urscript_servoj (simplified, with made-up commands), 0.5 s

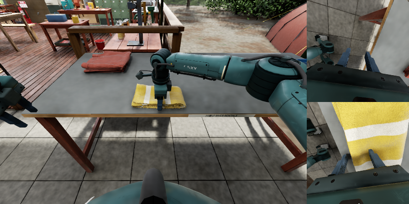R joints 92 11 -97 70 -89 82 -32, 545 -28 803, 6 0 -100, 100 0 6, 64. L joints 96 88 -82 120 -88 92 -59, 375 398 894, 18 -1 -98, 98 0 18, 44. Torso joints 257. Base. Head 0 42. Camera 113 0 1192, 74 0 -67, 0 -100 0
right: servoj([1.6044, 0.1979, -1.6998, 1.2185, -1.5509, 1.4356, -0.5524])
right: rq_move(107)
left: servoj([1.6674, 1.5441, -1.4367, 2.0871, -1.5383, 1.6103, -1.0284])
left: rq_move(153)
set_torso([0.257])
set_base([0.000, 0.000, 0.0000])
set_head([0.0002, 0.7330])

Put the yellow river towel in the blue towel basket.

right: servoj([1.6065, 0.2377, -1.7044, 1.3368, -1.5539, 1.4369, -0.4755])
right: rq_move(108)
left: servoj([1.6676, 1.5433, -1.4365, 2.0864, -1.5382, 1.6109, -1.0284])
